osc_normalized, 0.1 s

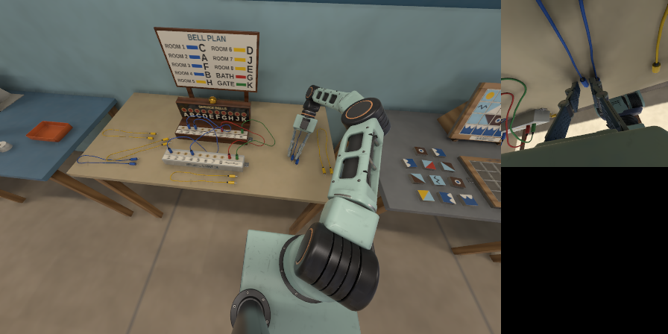R 522 -5 27, -60 19 -78, -30 -96 0, 25. Base. Camera -10 144 687, 54 7 -84, 13 -99 0

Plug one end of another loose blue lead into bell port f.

[0.000, 0.002, 0.001, 0.000, 0.000, 0.000, 1.00, 0.000, 0.000, 0.000]
